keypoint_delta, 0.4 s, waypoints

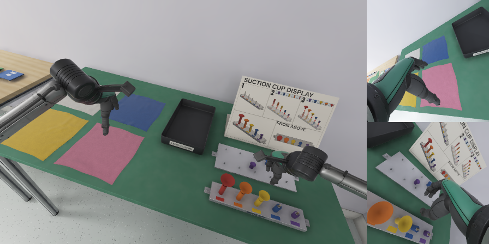R 367 508 331, 13 99 -7, 27 3 96, 39, tips 15 20 124, 24 73 125, 6 74 125, -11 40 66, -22 39 60. L -188 391 424, 0 100 0, 5 0 -100, 96, tips 15 12 123, 21 -106 124, 4 -106 125, -13 -107 122, -28 -104 102. Base. Camera 619, 8 67 74, 99 -11 0

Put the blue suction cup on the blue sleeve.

R573544611488503503491501512t500499500i500501500m500500500r501500500l500500500 L500500500
